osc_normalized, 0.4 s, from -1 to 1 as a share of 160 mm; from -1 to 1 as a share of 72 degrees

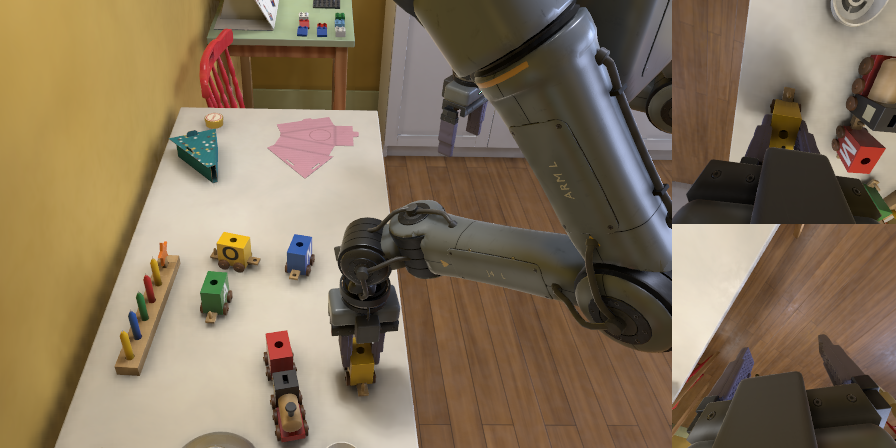R 267 -287 165, 0 0 -100, 0 -100 0, 94. L 142 178 49, 0 0 -100, 68 73 0, 34. Base. Camera -202 679 800, 48 -60 -64, -77 -64 2

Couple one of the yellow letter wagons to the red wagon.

[0.000, 0.000, 0.000, 0.000, 0.000, 0.000, -1.00, 0.108, 0.014, 0.242, 0.000, 0.001, -0.240, 0.41, 0.000, 0.000, 0.000]
